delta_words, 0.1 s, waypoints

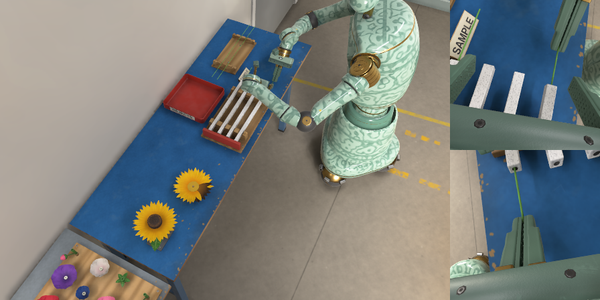R 187 1576 1446, -31 76 -58, -88 0 47, 1. L 110 1530 1390, 25 69 68, 91 6 -40, 110. Base. Camera 1621, -3 84 55, 100 4 0

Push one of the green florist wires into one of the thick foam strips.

R left 15 up 1 near 30 tipaway 0 close 1 L right 1 tipaway 0 B500500500
